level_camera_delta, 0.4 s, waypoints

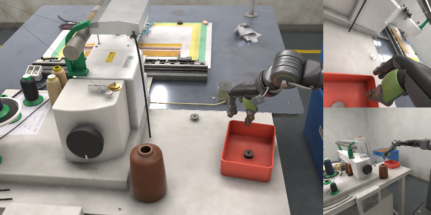R 181 620 818, -1 100 0, -59 0 81, 38, tips 16 22 113, 26 75 114, 7 77 114, -12 46 63, -26 44 58. Camera 711, -3 58 81, 100 4 0

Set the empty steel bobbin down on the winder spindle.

R404532594500476499499t500500499i500503500m500500500r500500500l500500500
